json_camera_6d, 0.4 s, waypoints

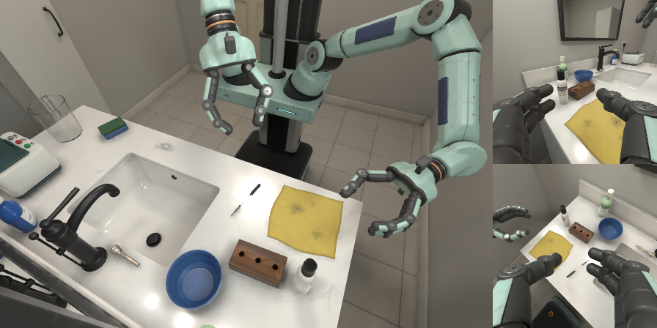R -10 -93 535, 21 94 26, -97 23 -4, 45, tips 0 -35 176, 15 33 177, -15 33 177. L 267 102 560, -89 44 -13, -43 -70 58, 76, tips 0 50 177, 15 -48 178, -15 -48 178. Camera 649, -3 -66 -75
{"right": {"position": [-0.010, -0.093, 0.535], "rotation": [0.098, 0.248, -0.964, -0.973, 0.227, -0.041], "gripper": 0.045, "thumb": [0.000, -0.035, 0.176], "index": [0.015, 0.033, 0.177], "middle": [-0.015, 0.033, 0.177]}, "left": {"position": [0.267, 0.102, 0.560], "rotation": [-0.165, -0.566, -0.808, -0.427, -0.697, 0.576], "gripper": 0.076, "thumb": [0.000, 0.050, 0.177], "index": [0.015, -0.048, 0.178], "middle": [-0.015, -0.048, 0.178]}}

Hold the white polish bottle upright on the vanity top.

{"right": {"position": [0.033, -0.081, 0.552], "rotation": [0.158, 0.433, -0.887, -0.980, 0.177, -0.089], "gripper": 0.048, "thumb": [0.000, -0.036, 0.176], "index": [0.015, 0.035, 0.178], "middle": [-0.015, 0.035, 0.178]}, "left": {"position": [0.245, 0.159, 0.544], "rotation": [-0.201, -0.576, -0.793, -0.360, -0.709, 0.606], "gripper": 0.076, "thumb": [0.000, 0.051, 0.177], "index": [0.015, -0.048, 0.178], "middle": [-0.015, -0.048, 0.178]}}
